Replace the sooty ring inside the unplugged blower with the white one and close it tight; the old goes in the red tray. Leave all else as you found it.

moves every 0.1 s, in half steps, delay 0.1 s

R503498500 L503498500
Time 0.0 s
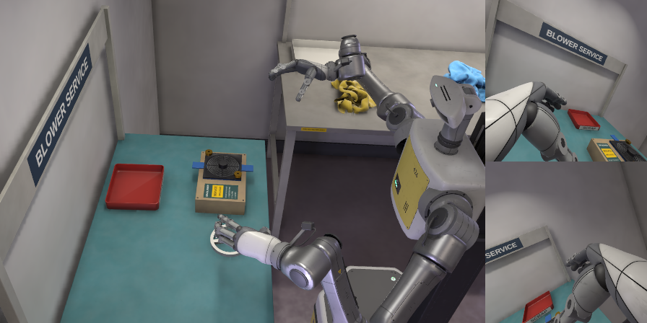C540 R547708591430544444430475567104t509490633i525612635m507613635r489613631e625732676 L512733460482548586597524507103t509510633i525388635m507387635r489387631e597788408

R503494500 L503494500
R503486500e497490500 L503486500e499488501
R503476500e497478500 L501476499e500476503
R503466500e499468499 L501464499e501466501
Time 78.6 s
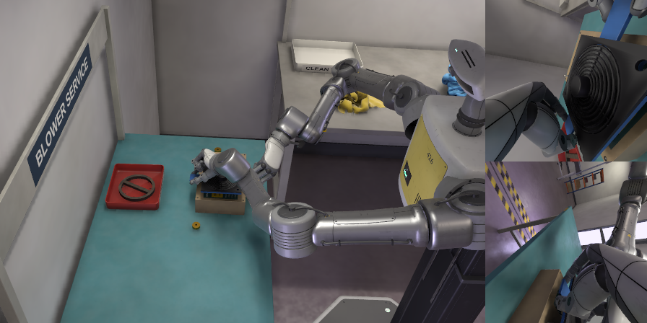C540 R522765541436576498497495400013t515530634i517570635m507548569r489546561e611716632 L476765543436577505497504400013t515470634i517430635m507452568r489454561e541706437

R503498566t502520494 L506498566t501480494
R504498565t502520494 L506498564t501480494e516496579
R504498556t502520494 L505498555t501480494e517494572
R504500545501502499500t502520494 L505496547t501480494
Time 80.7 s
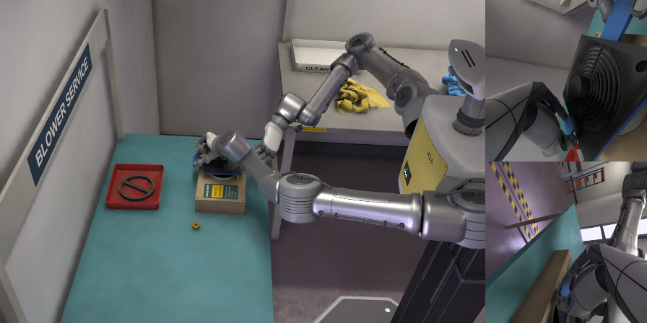C540 R523767561436576499497496400013t515530634i517570635m507548567r489546560e618698637 L476767562436577505497504400013t515470634i517430635m507452568r489454561e546706459

R501504499t501520494 L503506497t501479494
R501506499t501520494 L503506497t501479494
R503510497t501520494 L503508497t501479494
R503512497t501520494 L506510497t501479494
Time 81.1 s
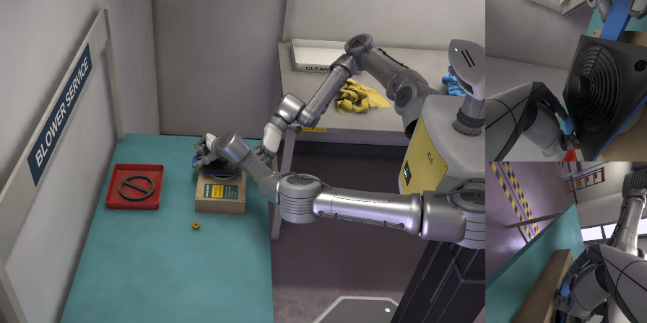C540 R522768561435576499497496400013t515530634i517570635m507548567r489546560e618700637 L476769562436577505498504400013t515470634i517430635m507452568r489454561e547707460

R503514497t501520494 L506514497t501479494
R503514497t501520494 L504514498t501479494
R503512497t501520494 L503510497t501479494
R503506497t501520494 L504506496t501479494
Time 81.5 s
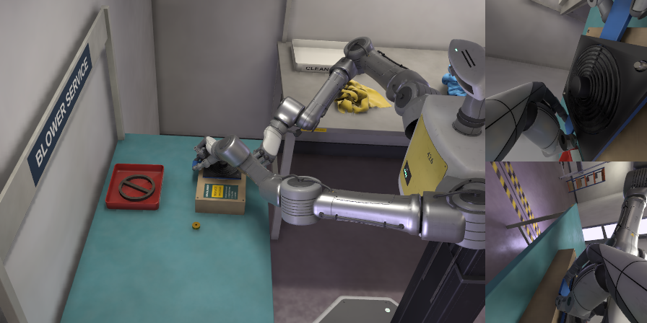C540 R522772561436576499497496400013t515530634i517570635m507548567r489546560e618703637 L476772562436577505497504400013t515470634i517430635m507452568r489454561e548710461

R503502497t501520494 Lt501479494
Rt501520494 Lt501479494
Rt501520494 Lt501479494
Rt501520494 Lt501480494
Rt500510497i501490497 L503498497500498500500t500489497i501510497
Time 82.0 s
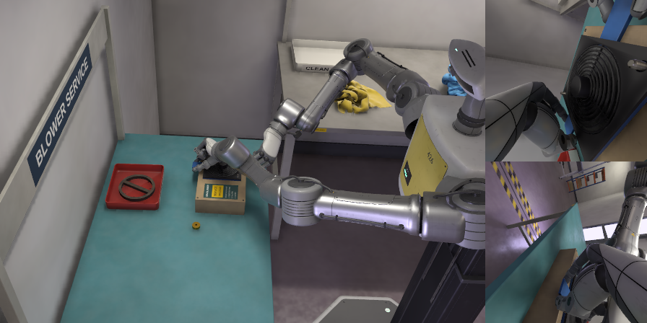C540 R522773561436576499497496400013t515530634i517570635m507548567r489546560e618703637 L476773562436577505497504400013t515470634i517430635m507452568r489454561e548710461

R503496497500504500500t500499500i500499500 L503498497500496500500t500499500i500500501
R503496497500508500500i500501500 L504496498500494500500t500501500i500499500
R503496497500508500500 L504494498501492501500
R503488497t500501500i500501500 L503486497500494500500t500500499i500500499
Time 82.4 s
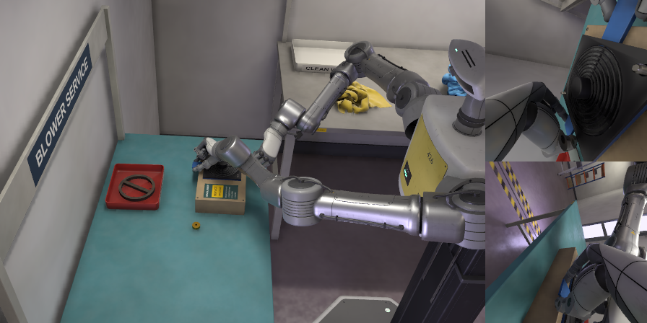C540 R522773561436577502492496400017t515527634i517572635m507548567r489546560e620706637 L476773562436577502502505400016t515472634i517428635m507452568r489454561e549712461

R500474497499500499500t500499500i500501500 L503472497501498499500t500501500i500499500
R497458503500498494500t499496500i500505500m500500501 L504454487503498494500t499504500i500495500m500500501
R489444512500498489500t499492500i500509500m500499506r500498505 L505442472503496489500t499508500i500490500m500501506r500502505
R477448527498500482500t499492500i500509500m500498508r500497507 L505448449504490482500t499508500i500490500m500502508r500503507
